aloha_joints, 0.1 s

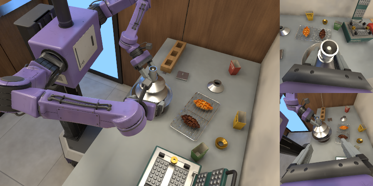R joints 151 52 26 83 24 -95 119, 523 -273 371, 2 79 -61, 100 1 4, 94. L joints 119 33 68 131 33 71 71, 471 1 228, 69 -30 -66, -40 -92 0, 50. Torso joints 699. Base. Camera 643 -727 956, -20 63 -75, 95 31 0
[2.079, 0.577, 1.179, 2.288, 0.569, 1.240, 1.239, 0.53, 2.635, 0.915, 0.453, 1.446, 0.415, -1.649, 2.077, 1.00, 0.699, 0.000, 0.000, 0.000]

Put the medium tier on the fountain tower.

[2.061, 0.570, 1.165, 2.287, 0.538, 1.238, 1.257, 0.42, 2.635, 0.915, 0.453, 1.446, 0.415, -1.650, 2.077, 1.00, 0.699, 0.000, 0.000, 0.000]
